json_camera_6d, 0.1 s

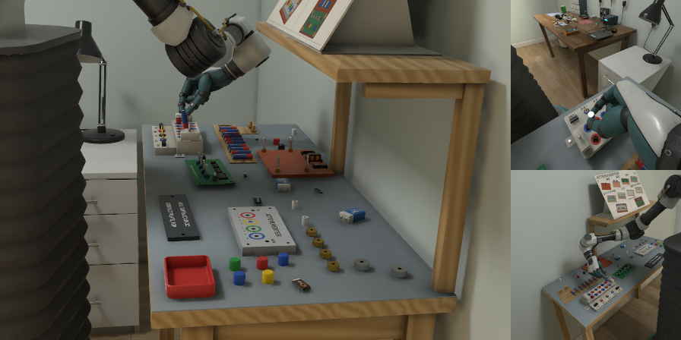R -173 -151 1654, -44 89 -16, -72 -24 65, 2, tips 15 35 124, 16 58 125, 6 45 63, -10 43 56, -22 41 51. Base. Camera 474, 4 -95 -31
{"arm": {"position": [-0.173, -0.151, 1.654], "rotation": [-0.536, -0.398, -0.744, -0.722, -0.239, 0.649], "gripper": 0.002, "thumb": [0.015, 0.035, 0.124], "index": [0.016, 0.058, 0.125], "middle": [0.006, 0.045, 0.063], "ring": [-0.010, 0.043, 0.056], "little": [-0.022, 0.041, 0.051]}, "base": [0.000, 0.000, 0.000]}

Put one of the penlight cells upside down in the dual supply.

{"arm": {"position": [-0.177, -0.141, 1.648], "rotation": [-0.436, -0.514, -0.738, -0.761, -0.226, 0.608], "gripper": 0.000, "thumb": [0.016, 0.045, 0.121], "index": [0.018, 0.048, 0.122], "middle": [0.006, 0.045, 0.063], "ring": [-0.010, 0.043, 0.056], "little": [-0.021, 0.041, 0.051]}, "base": [0.000, 0.000, 0.000]}
